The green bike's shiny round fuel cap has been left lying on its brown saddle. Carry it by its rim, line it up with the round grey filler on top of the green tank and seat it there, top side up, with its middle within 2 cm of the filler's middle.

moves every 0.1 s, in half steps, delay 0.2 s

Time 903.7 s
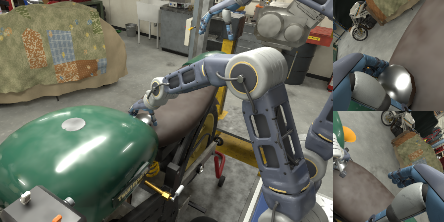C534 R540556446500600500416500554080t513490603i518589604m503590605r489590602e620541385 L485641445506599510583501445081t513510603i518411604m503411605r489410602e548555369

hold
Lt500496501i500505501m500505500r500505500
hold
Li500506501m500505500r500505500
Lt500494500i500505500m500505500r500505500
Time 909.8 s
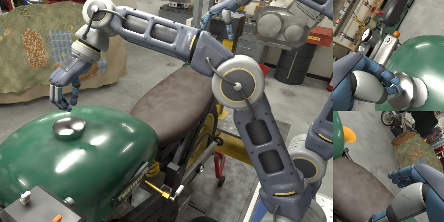C534 R540556446500600500416500554080t513490603i518589604m503590605r489590602e620541385 L443583377500600500575500566003t513468604i518457605m503447605r490450602e538557363

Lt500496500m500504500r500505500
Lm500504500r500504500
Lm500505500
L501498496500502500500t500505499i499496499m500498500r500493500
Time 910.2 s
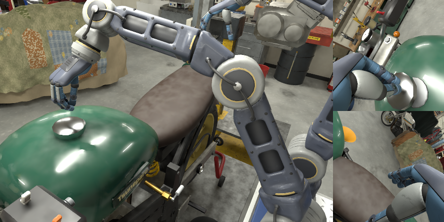C534 R540556446500600500416500554080t513490603i518589604m503590605r489590602e620541385 L443583377500600500575500566000t513466605i518457606m503452605r490456602e538557363

L502494486500512502500t500518499i500482500m500485500r500480501
L503490473500522502500t500529499i501470500m500477500r500470500
L504492467500526502500t500536500i500464501m500466501r500465500
L502498471500524502500t500531498i499471499m500472501r500470499
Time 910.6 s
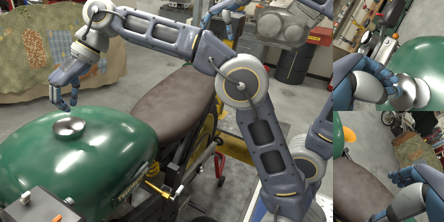C534 R540556446500600500416500554080t513490603i518589604m503590605r489590602e620541385 L443582375500600500579500561014t513474605i518448606m503446605r490445603e539555362

L502498484500514502500i499482497m500478499
hold
Lt500504499m500495499
hold
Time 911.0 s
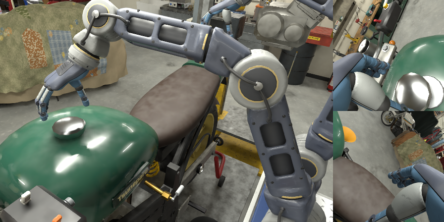C534 R540556446500600500416500554080t513490603i518589604m503590605r489590602e620541385 L443582371498600500587501550081t513508604i518414605m503413606r489411603e543551356

hold
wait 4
L502514498
L502530498
L502540500
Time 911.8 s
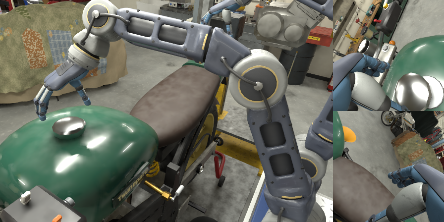C534 R540556446500600500416500554080t513490603i518589604m503590605r489590602e620541385 L443582371498600500586501550081t512511603i518414605m503410605r489410602e543551356

L504542499
L504538497
L504528497
L502520498
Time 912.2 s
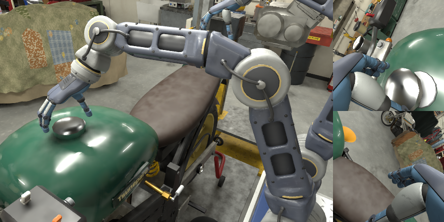C534 R540556446500600500416500554080t513490603i518589604m503590605r489590602e620541385 L443591371499600500586501550081t512511603i518414605m503410605r489410602e545551356

L504512497
L504506497500500498500
hold
hold
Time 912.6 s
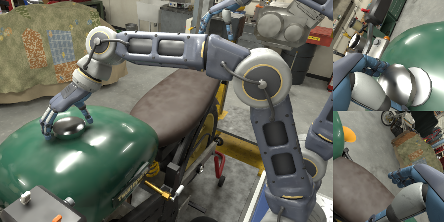C534 R540556446500600500416500554080t513490603i518589604m503590605r489590602e620541385 L443595371499600500586501550081t512511603i518414605m503410605r489410602e545550356

Lt500490501i500504500m500505500r500505500
Li500504500
Lt500491501i500501500m500505500
Lt500498501i500495499m500505500r500504500
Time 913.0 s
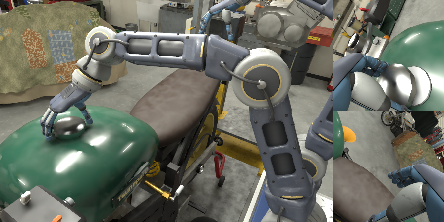C534 R540556446500600500416500554080t513490603i518589604m503590605r489590602e620541385 L443595371499600500586501550079t513506604i518416606m503413605r490413603e545551356

Lm500505500r500504500
Lm500505500r500504500
Lt500499500m500505500r500504500
Lt500497501i500499500m500501500
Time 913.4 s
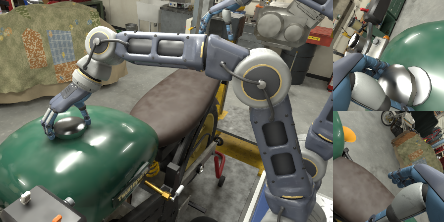C534 R540556446500600500416500554080t513490603i518589604m503590605r489590602e620541385 L443595371499600500586501550075t513504604i517415606m503419605r490418602e545551356

Lt500488501i500504501m500502500
Lt500479501i500509502m500504500
Lt500478501i500510502m500507500
Lt500481500i500510502m500510500
Lr500501500
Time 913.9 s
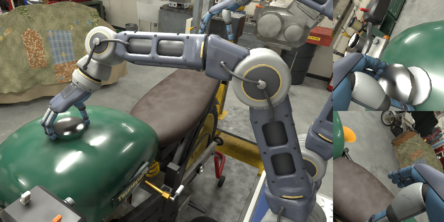C534 R540556446500600500416500554080t513490603i518589604m503590605r489590602e620541385 L443595371499600500586500550070t513500605i517416606m503418605r490421602e545551356

hold
hold
L502488500
L502476500500496500500
L503462504500490500500
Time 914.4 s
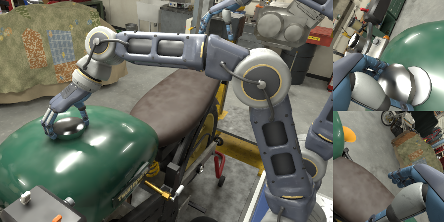C534 R540556446500600500416500554080t513490603i518589604m503590605r489590602e620541385 L443595371499600500586500550069t513500605i518417606m503419605r490422602e545551356

L503452510500484500500
L502450518500480500500
L503458524500480498500
L503474524500484498500
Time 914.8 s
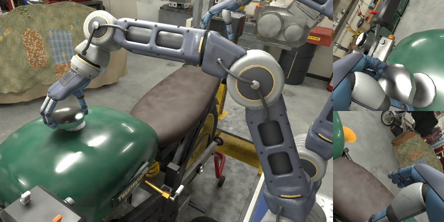C534 R540556446500600500416500554080t513490603i518589604m503590605r489590602e620541385 L443587372499600500582500558069t513500605i518417606m503419605r490422602e543552358

L503490520500490500500
L504496512
hold
hold
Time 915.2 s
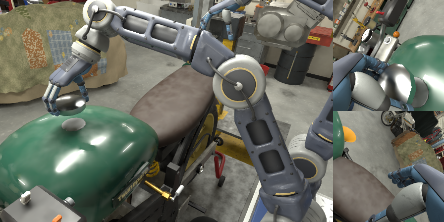C534 R540556446500600500416500554080t513490603i518589604m503590605r489590602e620541385 L443583377500600500575500566069t513500605i518417606m503419605r490422602e538556363

hold
L502510498
L502522498502498500500
L502530498
L502534498
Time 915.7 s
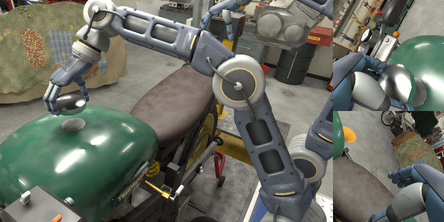C534 R540556446500600500416500554080t513490603i518589604m503590605r489590602e620541385 L443584378500600500575500566069t513500605i518417606m503419605r490422602e538556363

L502532500
L502524500
L502518500
L504514497
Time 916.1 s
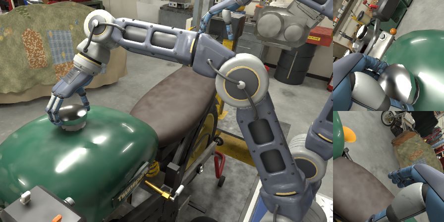C534 R540556446500600500416500554080t513490603i518589604m503590605r489590602e620541385 L443591378500600501575499566069t513500605i518417606m503419605r490422602e540556363

L504510497
L502506498
L502504500
hold
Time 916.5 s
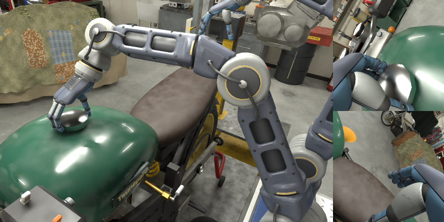C534 R540556446500600500416500554080t513490603i518589604m503590605r489590602e620541385 L443595377500600501575499566069t513500605i518417606m503419605r490422602e540555363

L502502500
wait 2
L504502499502508500500t501468497i499516502m501514499
L504502499502520500500t503453491i499526502m501518499
L504502499500530498500t503452490i499527501m501519498
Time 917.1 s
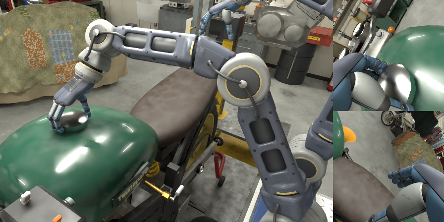C534 R540556446500600500416500554080t513490603i518589604m503590605r489590602e620541385 L443595377500600501575500566069t513500605i517417606m503419605r490422602e540555364

L502502500500536498500t502453489m501520498
L502502500500540500500t502453489
L504502497500540500500
L502502498500540500500
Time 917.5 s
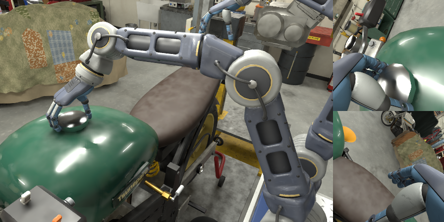C534 R540556446500600500416500554080t513490603i518589604m503590605r489590602e620541385 L443595378501600501588499547067t513499605i517419606m503419605r490422602e543552359

L502502500502540500500
L502502498502540500500
L502500498500540500500
L502500500500540500500
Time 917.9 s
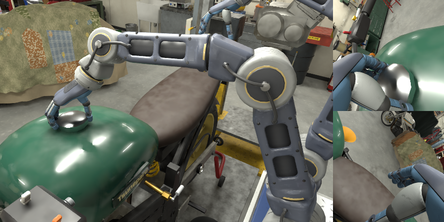C534 R540556446500600500416500554080t513490603i518589604m503590605r489590602e620541385 L444595378501600501598499520067t512499605i517419606m503419605r490422602e546549353

L502500500500540500500
L502500498500542500500
L502500498502542500500
L502500500502540500500
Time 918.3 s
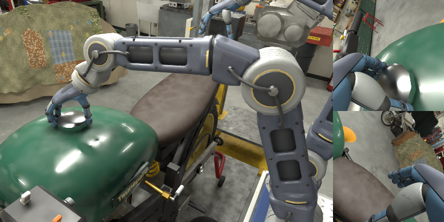C534 R540556446500600500416500554080t513490603i518589604m503590605r489590602e620541385 L444595377501600500600499491067t512499605i517419606m503419605r490422602e547548348

L502500500500540500500
L502500500500540500500
L502500500500540500500
L502500500502542500500
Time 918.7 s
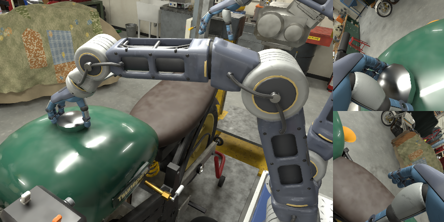C534 R540556446500600500416500554080t513490603i518589604m503590605r489590602e620541385 L444595377501600500593499463067t513499605i517419606m503419605r490422602e545548344

L502500500502542500500
L502500502500540500500t497452489i502526501m502518499
L504500501500538500500
L504500503502534500500t491452489
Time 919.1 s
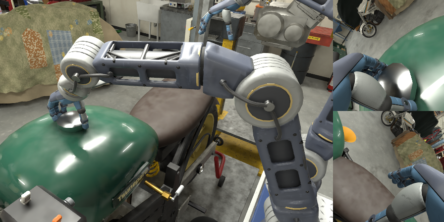C534 R540556446500600500416500554080t513490603i518589604m503590605r489590602e620541385 L444595377501600500579499439067t520499605i515419606m502421605r490422602e541549340

L504500503502530500500
L506500503500524500500t488452488
L506500503500518500500t486452488i504526501
L504500503500516500500
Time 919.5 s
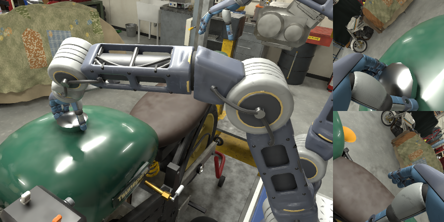C534 R540556446500600500416500554080t513490603i518589604m503590605r489590602e620541385 L443595377501600500566499425066t522499605i514419606m501421605r490422602e537550338

L502500500500514500500t486452488m504518498r500507500
L502500500500514500500
L500500500500514500500t484452488i501524501r501507500
L500500498500512500500
